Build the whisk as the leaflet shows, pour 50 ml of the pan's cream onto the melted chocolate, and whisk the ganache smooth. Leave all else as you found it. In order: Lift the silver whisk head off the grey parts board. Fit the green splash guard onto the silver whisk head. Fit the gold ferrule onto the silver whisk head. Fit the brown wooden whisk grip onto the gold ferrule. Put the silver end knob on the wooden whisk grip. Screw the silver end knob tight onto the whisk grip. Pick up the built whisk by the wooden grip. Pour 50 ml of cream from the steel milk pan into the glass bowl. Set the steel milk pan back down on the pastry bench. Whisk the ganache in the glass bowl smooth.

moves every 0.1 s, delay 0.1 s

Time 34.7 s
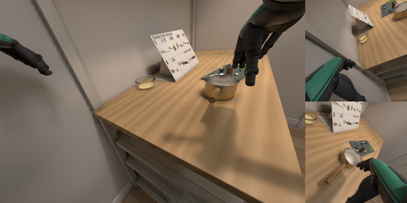C532 R553529317500600500536500593096t515488623i521606624m504606625r487607622l472604602e593536251 L416514316500600499464499407096t515512623i521394624m504394625r487393622l472396602e379537262 E523510

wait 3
R500501500e501498497 L500501500e500500499
Re501496495 Le499500498
Re501495494 Le499499497
Re501495493 Le499499497
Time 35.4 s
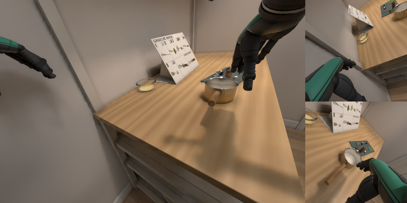C531 R554533319500600500536500593096t515488623i521606624m504606625r487607622l472604602e594538251 L417518318500600499464499407096t515512623i521394624m504394625r487393622l472396602e379540263 E523510

Re501493492 L500501501e500499497
R500501500e501492490 Le500499496
Re501492490 Le500498495
Re501490489 Le500498494
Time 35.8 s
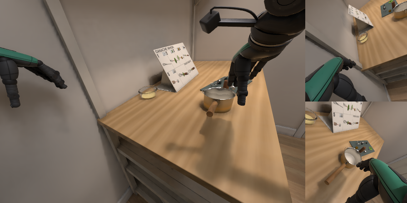C528 R556542323500600500537500593096t515488623i521606624m504606625r487607622l472604602e596543250 L419527323500600499464499407096t515512623i521394624m504394625r487393622l472396602e381549266 E523510

Re500489488 L500501500e501498494
R500501500e500487487 Le502497493
Re500487487 Le502497492
Re499488488 L499501499e502497491
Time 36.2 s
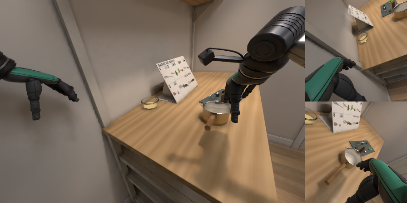C525 R559555329500600500537500593096t515488623i521606624m504606625r487607622l472604602e598550251 L422539330500600499463499407096t515512623i521394624m504394625r487393622l472396602e384559270 E523510

Re499487488 L499501500e503496491
Re499486488 Le503496491
Re498486489 Le503495490
Re498486489 Le503494490
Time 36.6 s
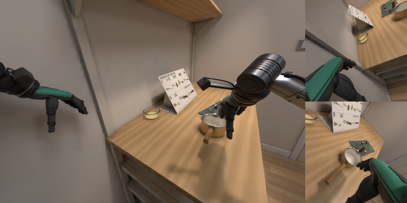C522 R562567334500600500538500593096t515488623i521606624m504606625r487607622l472604602e600556251 L424551336500600499462499407096t515512623i521394624m504394625r487393622l472396602e388570272 E523510

Re498486489 L500500500500499500500e503494489
R500500499e498486490 Le503493489
Re497486490 Le503493489
R500499500e497486490 Le503493488
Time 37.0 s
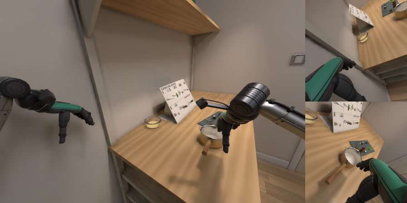C520 R564578339500600500538500592096t515488623i521606624m504606625r487607622l472604602e601561251 L427562341501600499463499407096t515512623i521394624m504394625r487393622l472396602e391578273 E523510

Re497485491 L499500499e503492488
Re497486491 Le503492488
Re497486491 Le503491489
Re497485492 Le503490488
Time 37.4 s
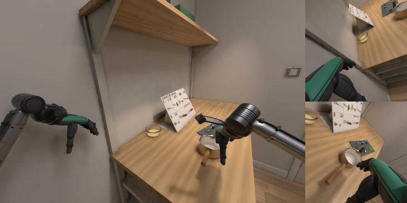C517 R566589344500600500538500592096t515488623i521606624m504606625r487607622l472604602e602565252 L429573346501600499462500407096t515512623i521394624m504394625r487393622l472396602e395585272 E523510

R500499499e497485492 L500500500500500501500e503490488
Re496485492 L500499500e503489488
Re497488494 Le502491490
Re498491496 Le502493492
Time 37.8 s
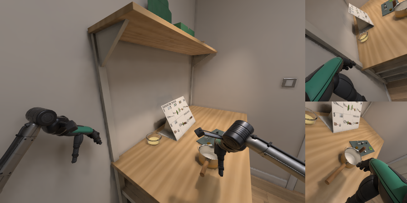C516 R568598347500600500539500592096t515488623i521606624m504606625r487607622l472604602e602569253 L431583350500600499462499407096t515512623i521394624m504394625r487393622l472396602e397591271 E523510

Re498494497 Le501495494
Re499494498 L500498500e501495496
R499498500 Le501496497
hold
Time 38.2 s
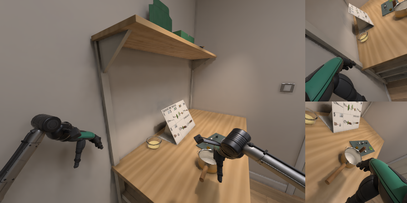C515 R569603349500600500539500592096t515488623i521606624m504606625r487607622l472604602e602570253 L431587351500600499462499407096t515512623i521394624m504394625r487393622l472396602e398593271 E523510

R500498500 L499498500
hold
hold
hold
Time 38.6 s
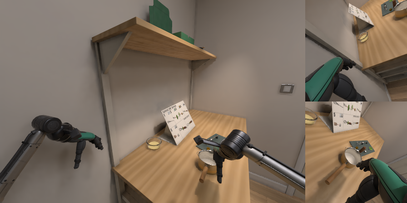C515 R569603349500600500539500592096t515488623i521606624m504606625r487607622l472604602e602570253 L431587352500600499462499407096t515512623i521394624m504394625r487393622l472396602e398593271 E523510

hold
E498501
E484507
E459518
E427531
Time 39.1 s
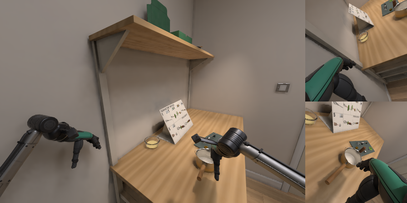C516 R561602353500600500533500594096t515488623i521606624m504606625r487607622l472604602e600570259 L424586347500600499468499405096t515512623i521394624m504394625r487393622l472396602e396592264 E520512

E396544
E371555
E353563
E344567
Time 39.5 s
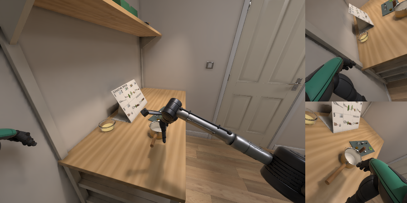C529 R493596366500600500483500599096t515488623i521606624m504606625r487607622l472604602e572564302 L375581294500600499517499402096t515512623i521394624m504394625r487393622l472396602e391587209 E491524

E344567
E353563
E372555
E399544
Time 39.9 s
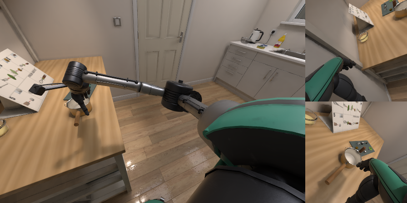C543 R410591334500600500427500569096t515488623i521606624m504606625r487607622l472604602e511558331 L359575206501600500573499432096t515512623i521394624m504394625r487393622l472396602e423581147 E454540

E431529
hold
hold
hold
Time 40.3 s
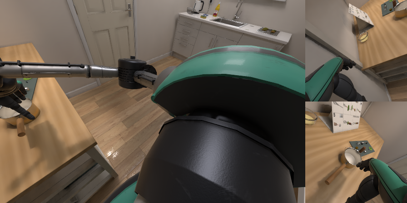C548 R388589310500600500413500550096t515488623i521606624m504606625r487607622l472604602e487557331 L368573174501600500587499451096t515512623i521394624m504394625r487393622l472396602e444579131 E440546

hold
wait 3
E506500
E525499
E555497
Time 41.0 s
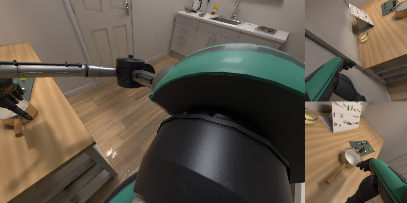C548 R390589313500600500415500552096t515488623i521606624m504606625r487607622l472604602e489557331 L367573177501600500586499449096t515512623i521394624m504394625r487393622l472396602e442579133 E441546

E588494
E617492
E637491
E647491
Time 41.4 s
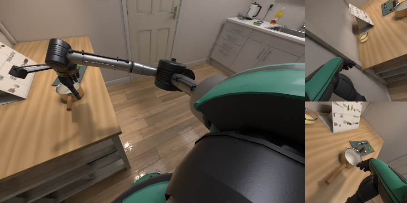C548 R437589353500600500445500584096t515488623i521606624m504606625r487607622l472604602e535557327 L358573240501600500555499417096t515512623i521394624m504394625r487393622l472396602e406579168 E467544

E645491
E631491
E607493
E574495
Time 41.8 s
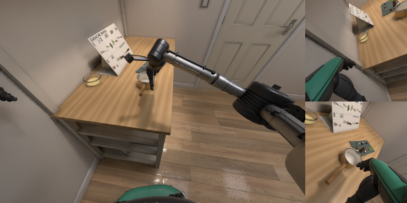C547 R517589368500600500501500600096t515488623i521606624m504606625r487607622l472604602e584557292 L389574318500600499500499400096t515512623i521394624m504394625r487393622l472396602e389580230 E501542

hold
hold
hold
hold
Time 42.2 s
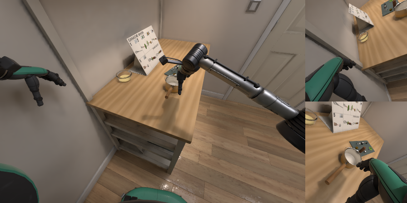C546 R536590364500600500515500599096t515488623i521606624m504606625r487607622l472604602e592557280 L402574332500600499486499401096t515512623i521394624m504394625r487393622l472396602e391580246 E509541

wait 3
B500499501
B501495504
B501490508
B502484513
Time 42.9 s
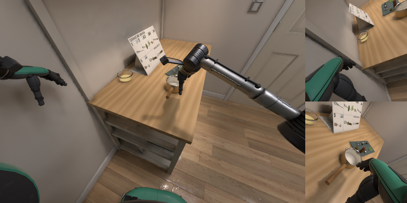C546 R537589364500600500515500599096t515488623i521606624m504606625r487607622l472604602e593557279 L402574332500600499486499401096t515512623i521394624m504394625r487393622l472396602e392580246 E509541

B503478518
B503472523
B504467527
B505462531
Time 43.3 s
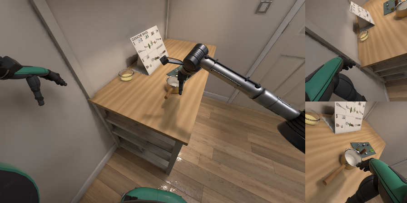C546 R536589364500600500515500599096t515488623i521606624m504606625r487607622l472604602e592557280 L402574332500600499486499401096t515512623i521394624m504394625r487393622l472396602e391580246 E509541

B506457535
B507452539
B508448542
B508444546
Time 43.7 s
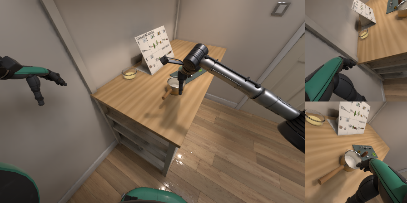C546 R536589364500600500515500599096t515488623i521606624m504606625r487607622l472604602e592557280 L402574332500600499486499401096t515512623i521394624m504394625r487393622l472396602e391580246 E509541

B509441549
L501500500 B510438551
B510435553
B510432555
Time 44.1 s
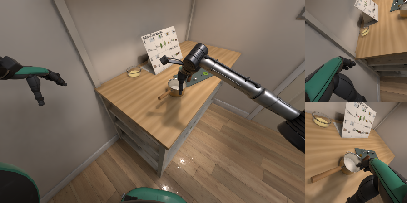C546 R536589364500600500515500599096t515488623i521606624m504606625r487607622l472604602e592557280 L402574332500600499486499401096t515512623i521394624m504394625r487393622l472396602e391580246 E509541

B511430557
B511429558
B511429558
B512429559
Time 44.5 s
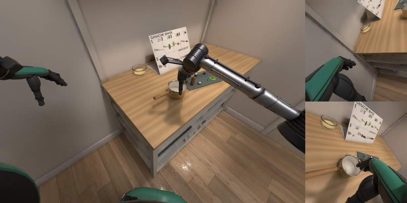C546 R536589364500600500515500599096t515488623i521606624m504606625r487607622l472604602e592557280 L402574333500600499486500401096t515512623i521394624m504394625r487393622l472396602e391580246 E509541

B512428559
B511429558
B511430557
B511432556
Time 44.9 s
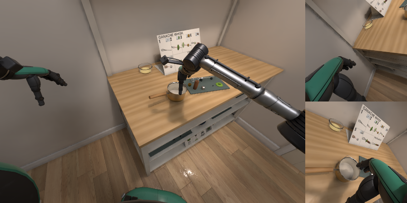C546 R536589364500600500515500599096t515488623i521606624m504606625r487607622l472604602e592557280 L402574333500600499486500401096t515512623i521394624m504394625r487393622l472396602e391580246 E509541

B511433555
B510436552
B509439550
B509443547
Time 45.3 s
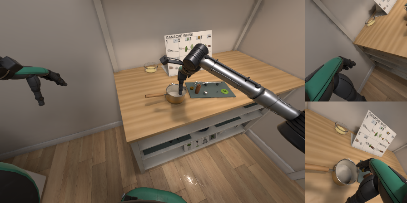C546 R536590364500600500515500599096t515488623i521606624m504606625r487607622l472604602e592557280 L402574332500600499486499401096t515512623i521394624m504394625r487393622l472396602e390580246 E509541

B508446544
B507450541
B506454538
B506459533
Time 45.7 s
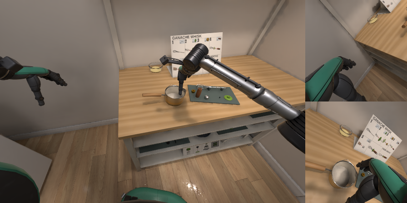C546 R536590364500600500515500599096t515488623i521606624m504606625r487607622l472604602e592557280 L402574333500600499486499401096t515512623i521394624m504394625r487393622l472396602e390580246 E509541

B505464529
B504470525
B503475521
B502480516
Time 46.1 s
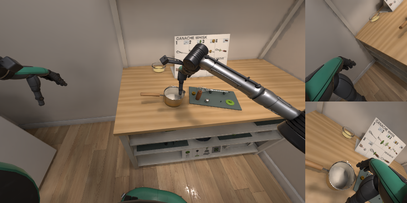C546 R536590364500600500515500599096t515488623i521606624m504606625r487607622l472604602e592557280 L402574332500600499486499401096t515512623i521394624m504394625r487393622l472396602e390580246 E509541

B501486511
B501493506
B501496502
B505493500
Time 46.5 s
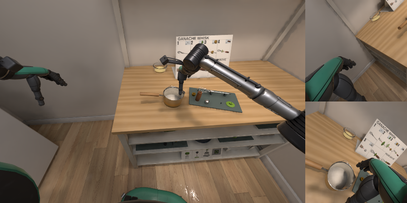C546 R536589364500600500515500599096t515488623i521606624m504606625r487607622l472604602e592557280 L402574333500600499486499401096t515512623i521394624m504394625r487393622l472396602e391580246 E509541

B511484500
B517474500
B522466500
B527459500
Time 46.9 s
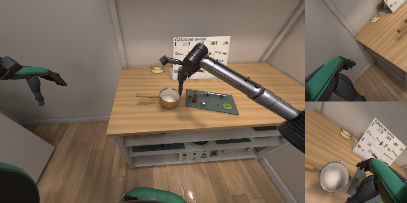C546 R536589364500600500515499599096t515488623i521606624m504606625r487607622l472604602e592557280 L402574333500600499486500401096t515512623i521394624m504394625r487393622l472396602e391580246 E509541

B531453500
B534448501
B536446501
B537445500
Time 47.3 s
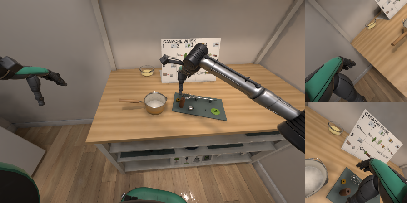C546 R536589364500600500515500599096t515488623i521606624m504606625r487607622l472604602e592557280 L402574332500600499486499401096t515512623i521394624m504394625r487393622l472396602e391580246 E509541

B536446500
B534449501
B530454501
B526460500
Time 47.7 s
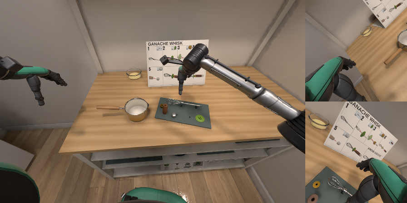C546 R536590364500600500515500599096t515488623i521606624m504606625r487607622l472604602e591557279 L402574332500600499486499401096t515512623i521394624m504394625r487393622l472396602e390580246 E509541

B521467500
B516476500
B510486500
hold
